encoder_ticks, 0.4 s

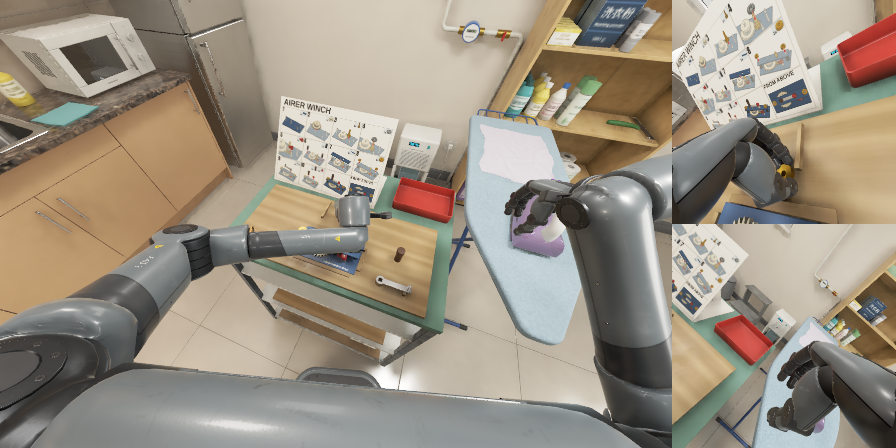R joints -1 42 14 138 36 -99 30, 460 -366 233, 1 1 -100, 99 -17 0, 38, tips 17 19 124, 26 74 125, 6 74 125, -13 40 67. L joints 50 28 -75 94 18 -82 95, 577 -2 28, 1 0 -100, -97 -24 -1, 18, tips 16 -27 124, 25 -59 124, 6 -63 124, -13 -41 62. Torso joints 728. Camera 124 6 615, 61 5 -79, 8 -100 0
2034,2521,2204,3623,2462,919,2385,38,17,19,124,26,74,125,6,74,125,-13,40,67,2622,2371,1195,3122,2254,1116,3131,18,16,-27,124,25,-59,124,6,-63,124,-13,-41,62,728

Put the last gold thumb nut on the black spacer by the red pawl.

2035,2522,2203,3622,2461,919,2386,38,17,19,124,26,74,125,6,74,125,-13,41,67,2623,2372,1197,3123,2255,1112,3130,3,18,-45,119,24,-52,122,6,-56,121,-13,-42,58,728
